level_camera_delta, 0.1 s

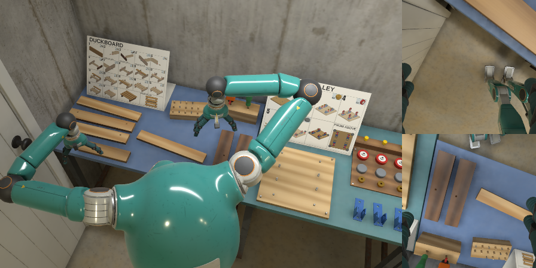R 45 1169 867, 0 100 0, -100 0 -9, 126, tips 0 -75 146, 12 74 147, -12 74 147. L -506 1355 873, 0 100 1, 97 0 25, 126, tips 0 75 145, 12 -74 147, -12 -74 147. Base. Camera 1483, -1 81 59, 100 1 0

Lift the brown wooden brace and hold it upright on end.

R500500500500500500494t500508500i500492500m500492500 L506503512500487500494t500492500i500508500m500508500 B500500500
